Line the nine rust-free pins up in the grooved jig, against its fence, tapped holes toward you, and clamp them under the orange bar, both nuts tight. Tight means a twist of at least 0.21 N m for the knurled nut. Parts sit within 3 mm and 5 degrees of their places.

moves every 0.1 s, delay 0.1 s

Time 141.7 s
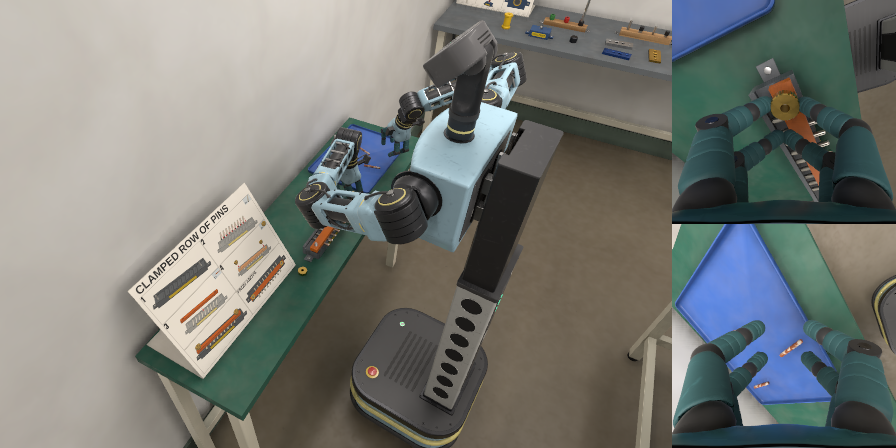C546 R552759598482594529541534415036t519474631i519526631m481526631r481474631e633678584 L511766541500600500552500415022t518520630i519482630m481494627r481506627e491707468

L499499511500578500500
L502499511500578500500
L505499511500578500500
L507500510501577500500
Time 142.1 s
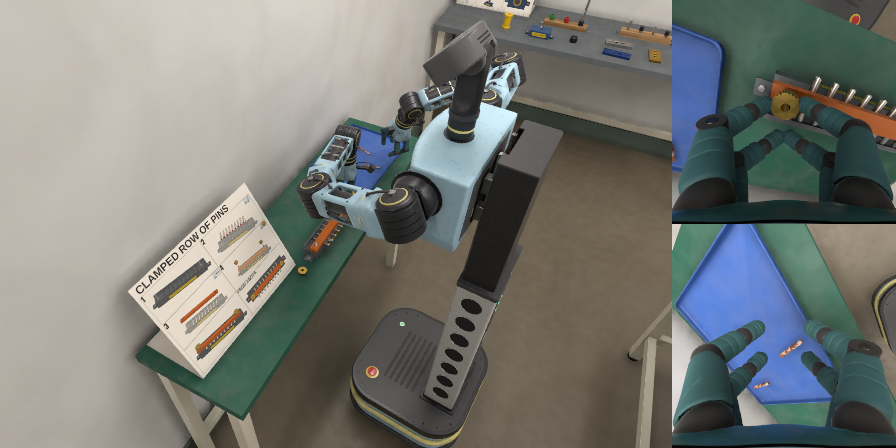C546 R553759598482594529541534415036t519474631i519526631m481526631r481474631e633678584 L510766545500600500472500404022t519520630i519482630m481494627r481506627e491702471

L509500508501577500500e505488511
L510500506501577500500
L511499504500577500500
L512500502500577500500
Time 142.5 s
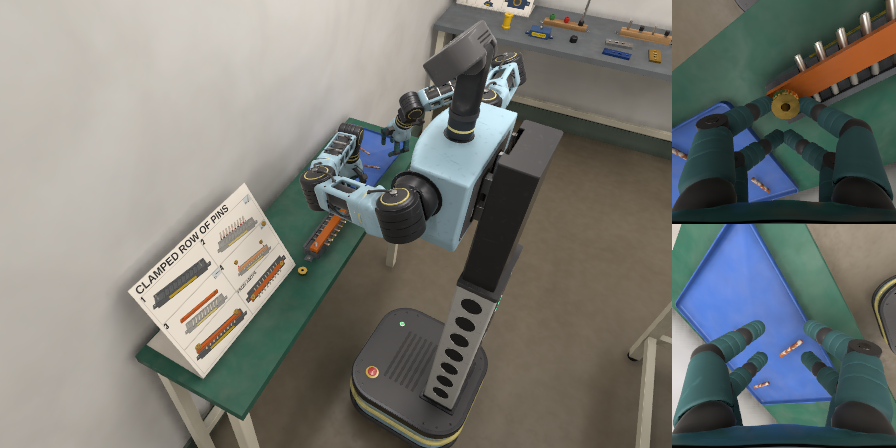C546 R552759598482594529541534415036t519474631i519526631m481526631r481474631e633678584 L513766548500600500410500457022t519520630i519483630m481494627r481506627e492699474

L512500499500577500500
L512500497500577500500
L511499495500577500500
L509499492500577500500e496492500
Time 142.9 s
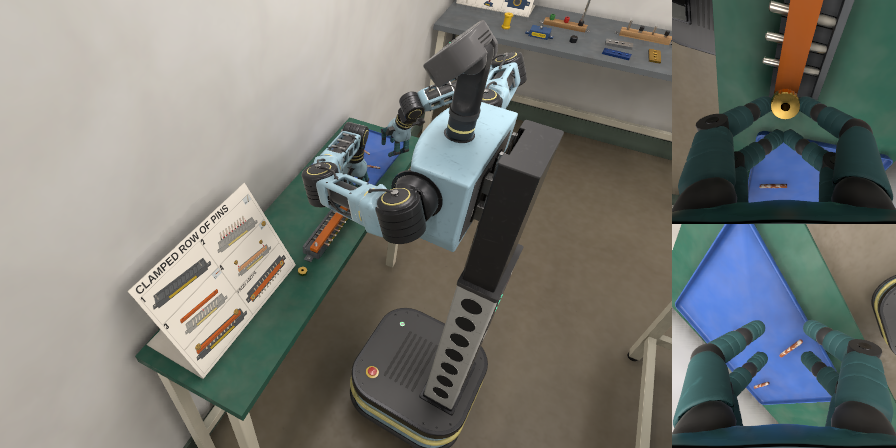C546 R553759598482594529541534415036t519474631i519526631m481526631r481474631e633678584 L517766548500600500412500548021t519520630i519482630m481494627r481506627e493697476

L508499491500577500500e495492499
L506500489500577500500e493492497
L504500489500573500500e493493496
L502500491500554500500
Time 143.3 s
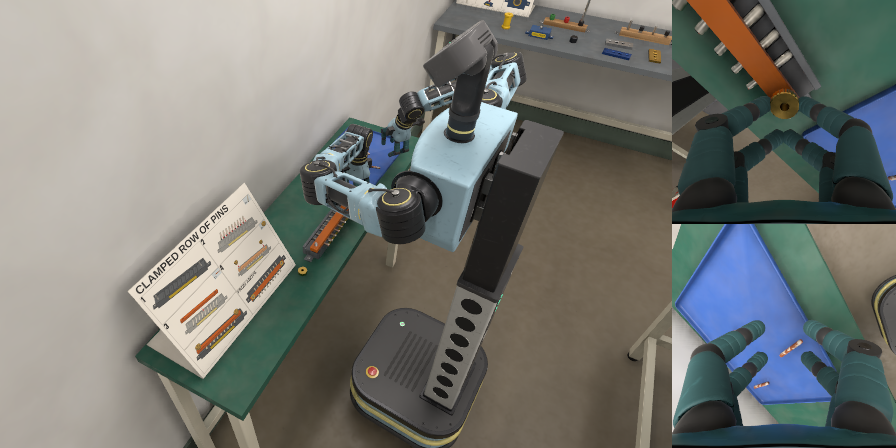C546 R552759598482594529541534415036t519474631i519526631m481526631r481474631e633678584 L519766545500600500477500597022t519519630i519482630m481494627r481506627e491694475

hold
hold
L500499499500505499500
hold
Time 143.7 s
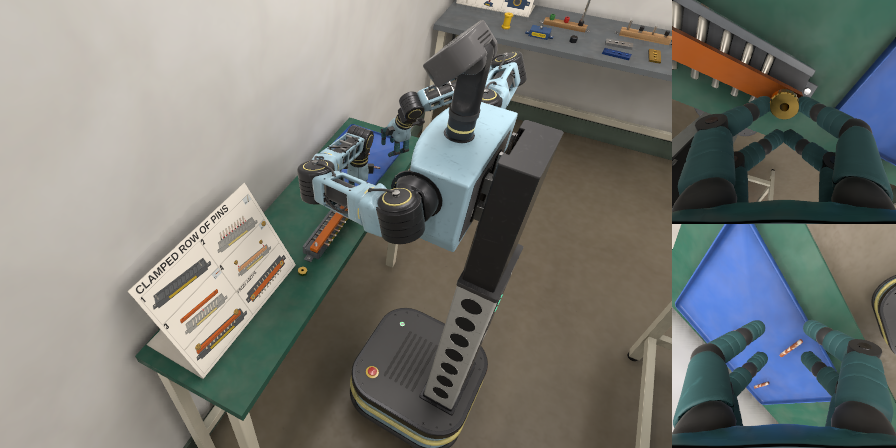C546 R552759598482594529541534415036t519474631i519526631m481526631r481474631e633678584 L519766543500600500503500600022t519519630i519482630m481494627r481506627e490694475

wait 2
Lt500491498i500516495m500505498r500495498
Lt500497499i500505498m500502499r500498499
Lt500501500i500499500m500499500r500501500
Lt500504500i500497500m500497500r500503500
L501500499t500506500i500496500m500495500r500505500
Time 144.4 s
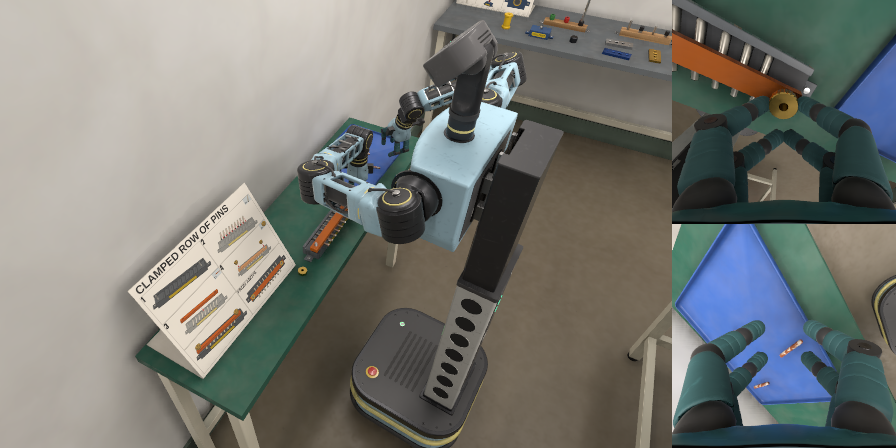C546 R553759598482594529541534415036t519474631i519526631m481526631r481474631e633678584 L519766544500600500504500600024t519519630i519480631m481493627r481507627e490694475

Lt500507500i500494499m500487502r500514502
Lt500503500i500495499m500486503r500515503
Li500498500m500487503r500513503
L500498499r500508502
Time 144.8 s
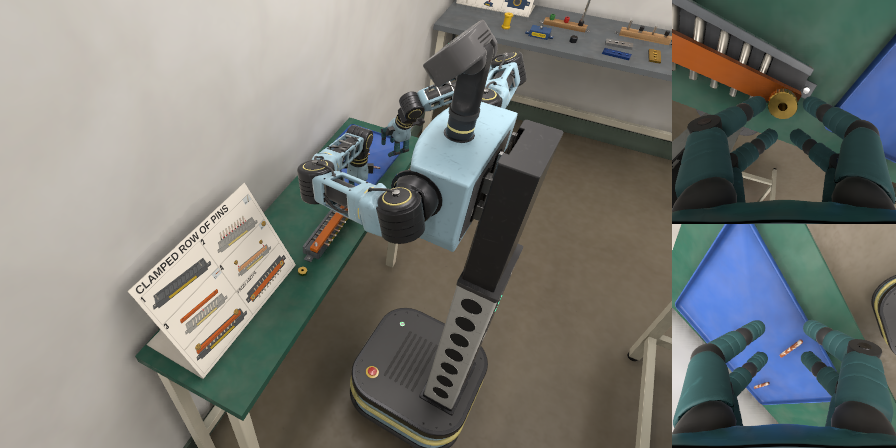C546 R552759598482594529541534415036t519474631i519526631m481526631r481474631e633678584 L519766544501600500504500600036t519526630i519474630m481481629r481519629e490694475

L500494499t500500501m500495502
L500487498500498500500m500497501r500503501
L498479494500492500500
L495475489500482500500
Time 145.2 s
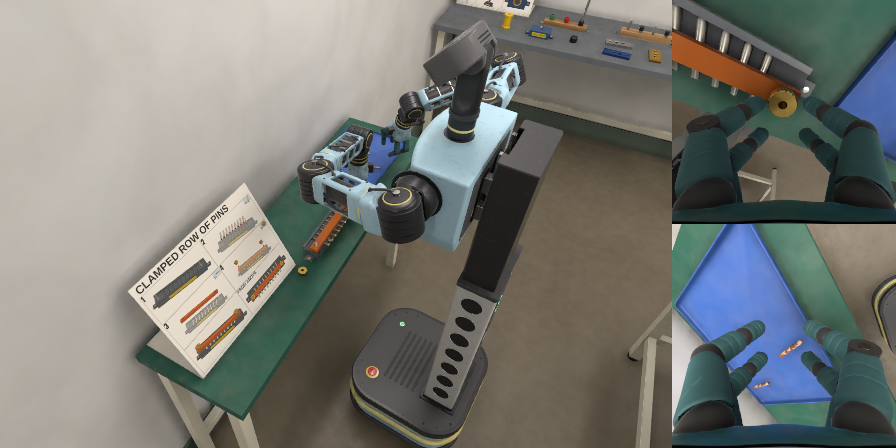C546 R552759598482594529541534415036t519474631i519526631m481526631r481474631e633678584 L520764544501600500504500600036t519526631i519474631m481475631r481525630e490693475

L491479481500467500500
L487486474500454500500
L484492469499444500500e479500475
L483497466499440500500e479501472
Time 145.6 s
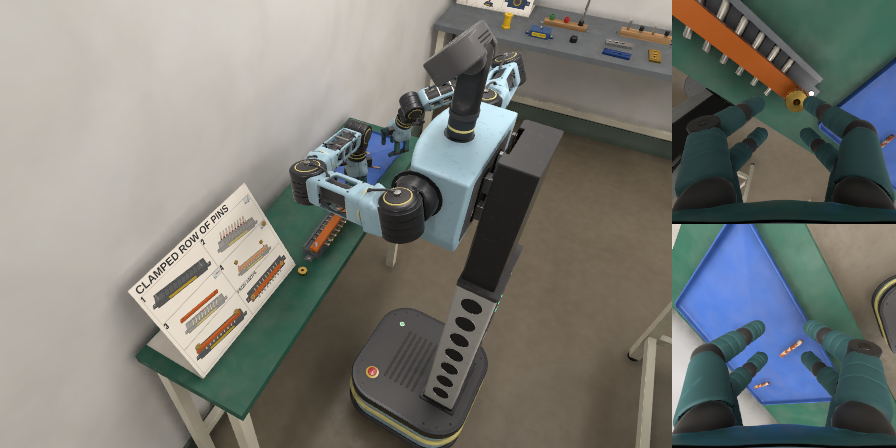C546 R553759598482594529541534415036t519474631i519526631m481526631r481474631e633678584 L517758539500600501475499597036t519526631i519474631m481475631r481526631e485691470

L483499466499437500500
L483500466499437500500
L483501465499437500500
L483501465499437500500
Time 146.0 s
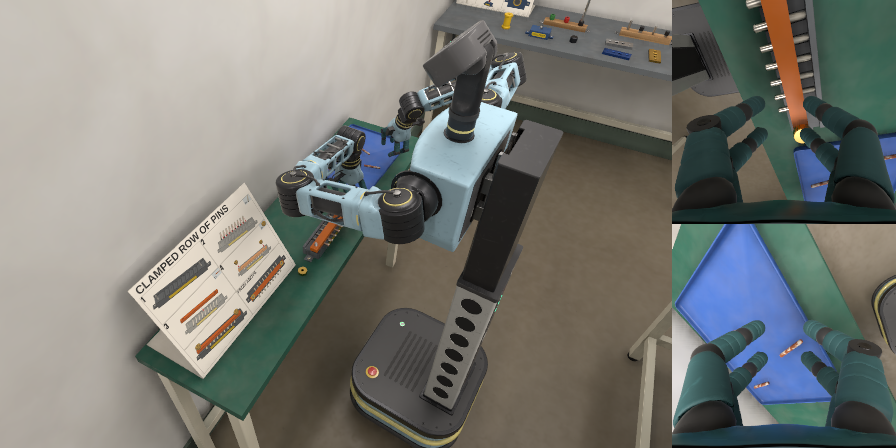C546 R552759598482594529541534415036t519474631i519526631m481526631r481474631e633678584 L512757529500600501420500561036t519526631i519474631m481474631r481526631e478692461

L483502465499437500500
L483502466500437500500
L483503465500437500500
L483503465500437500500e492507464
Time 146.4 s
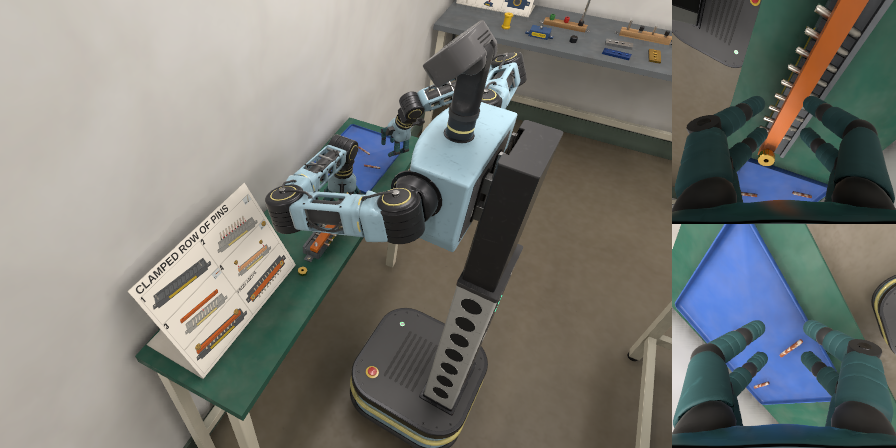C546 R552759598482594529541534415036t519474631i519526631m481526631r481474631e633678584 L505758517500600501401500488036t519526631i519474631m481474631r481526631e472696447

L483503465499437500500e493506464
L483503466499437499500e495505464
L483504466499437499500
L483504466500437500500
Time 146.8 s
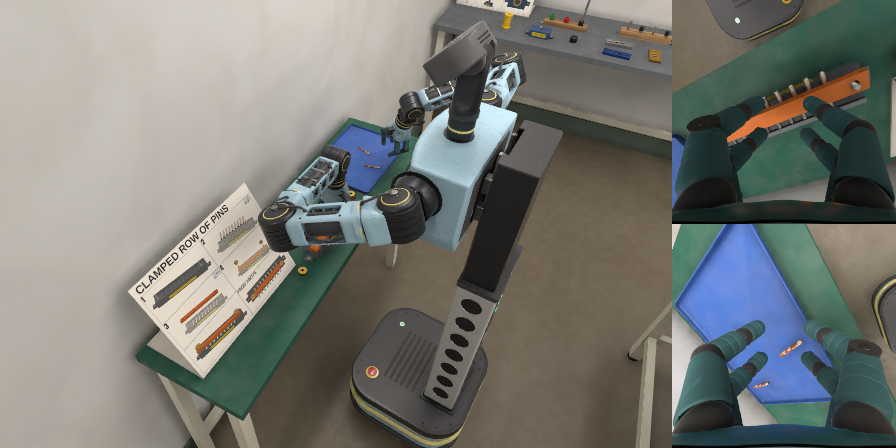C546 R552759598482594529541534415036t519474631i519526631m481526631r481474631e633678584 L500758508500600500425500434036t519526631i519474631m481474631r481526631e471697438

L483504465500437500500
L483505465500437500500
L483505465499437500500
L483505466499437500500
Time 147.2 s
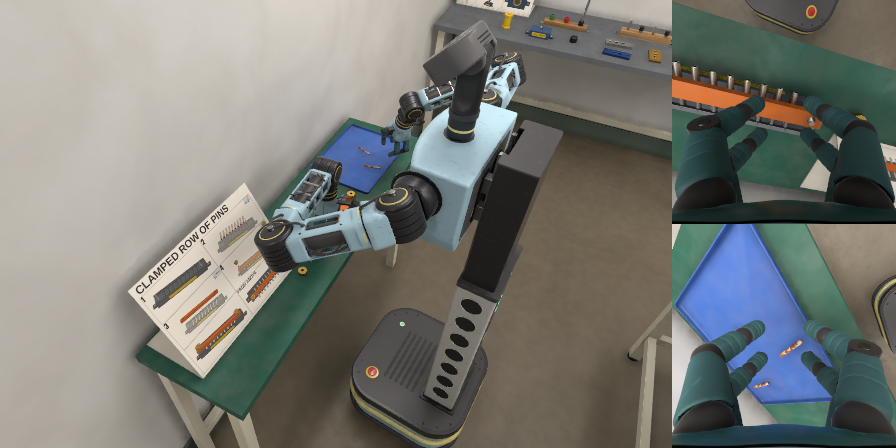C546 R552759598482594529541534415036t519474631i519526631m481526631r481474631e633678584 L494760496500600501493501400036t519526631i519474631m481474631r481526631e471700422

L483506466499437500500e505501463
L483506466500437500500e507499463
L484507465500437500500e508498463
L483506465500437500500e510497464
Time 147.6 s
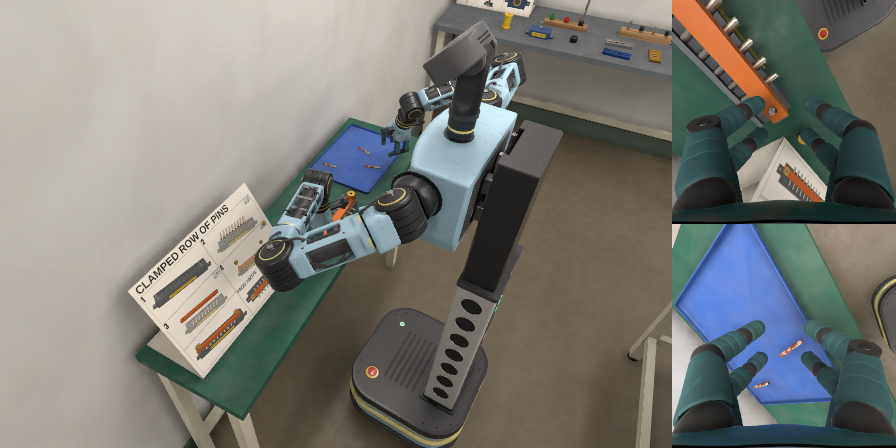C546 R552759598482594529541534415036t519474631i519526631m481526631r481474631e633678584 L489762487500600500551500414036t519526631i519474631m481474631r481526631e472700413

L483507465499437500500e511497465
L483508466499438500500e512497467
L484509467499440500500e512495469
L485510469500444501500e511493473
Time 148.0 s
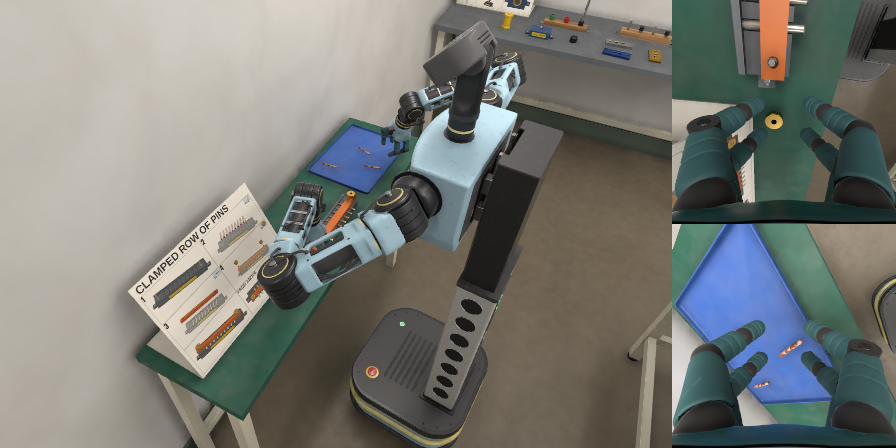C546 R552759598482594529541534415036t519474631i519526631m481526631r481474631e633678584 L483764476500600500597500474036t519526631i519474631m481474631r481526631e476699399

L488510476500455501500e509495479
L492510483500468501500
L496507490500482500500
hold
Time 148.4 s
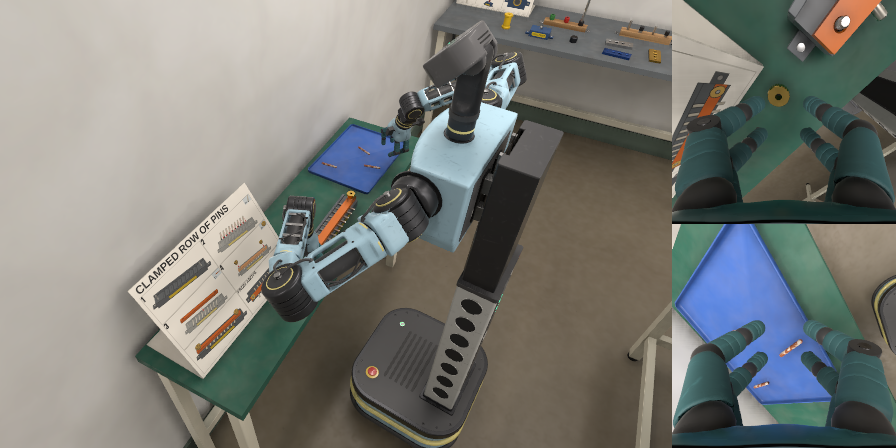C546 R552759598482594529541534415036t519474631i519526631m481526631r481474631e633678584 L479767469500600500598500518036t519526631i519474631m481474631r481526631e478698394

hold
hold
hold
L501507499
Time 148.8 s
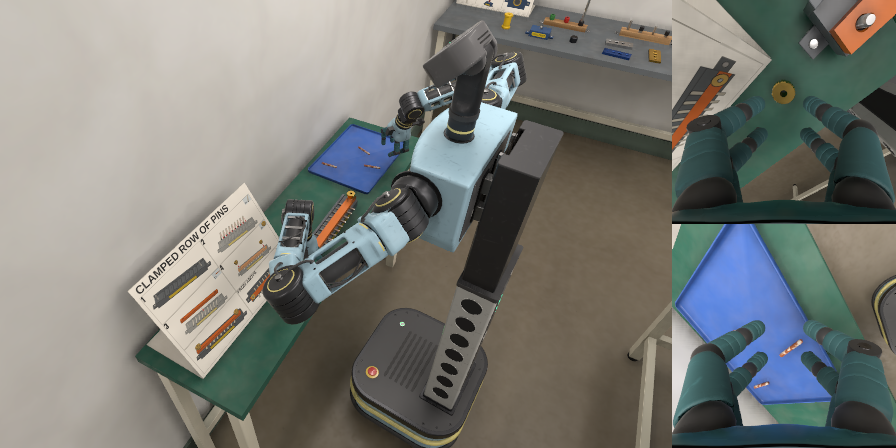C546 R552759598482594529541534415036t519474631i519526631m481526631r481474631e633678584 L478768468500600500597500526036t519526631i519474631m481474631r481526631e479698393

L501515499
L501518499
L501517499
L500515499
